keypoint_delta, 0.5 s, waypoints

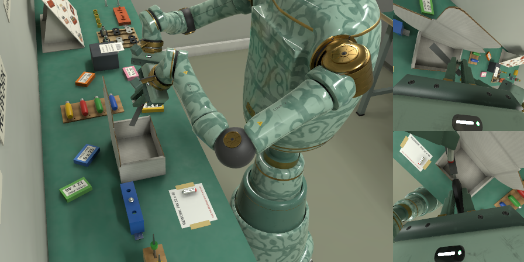R -129 740 1058, -8 95 -32, -97 0 25, 18. L -157 718 965, -57 77 28, -30 -51 81, 13. Base. Camera 984, 2 65 76, 100 -3 0

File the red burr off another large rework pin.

R502497512483501506519501497 L499503502506508489499494510 B500500500
